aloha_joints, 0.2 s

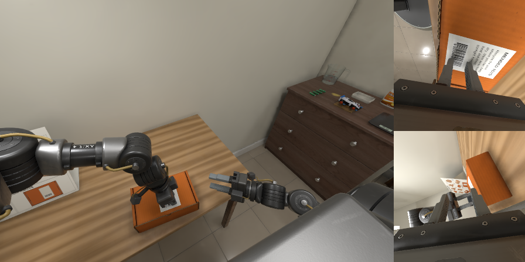R joints -26 29 8 125 -38 3 -55, 384 -219 130, 69 71 -15, -19 -2 -98, 45. L joints 85 -2 -108 99 -61 -7 95, 407 -62 86, -4 -21 -98, 100 -7 -3, 25. Torso joints 793. Base. Head -25 44. Camera 126 -35 693, 66 -30 -69, -42 -91 0
[1.487, -0.031, -1.887, 1.723, -1.057, -0.123, 1.657, 0.22, -0.456, 0.509, 0.133, 2.186, -0.670, 0.053, -0.955, 0.41, 0.793, 0.000, 0.000, 0.000, -0.429, 0.764]

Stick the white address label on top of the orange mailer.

[1.481, -0.040, -1.899, 1.739, -1.056, -0.175, 1.671, 0.22, -0.428, 0.588, 0.166, 2.142, -0.700, 0.137, -0.899, 0.46, 0.793, 0.000, 0.000, 0.000, -0.428, 0.764]
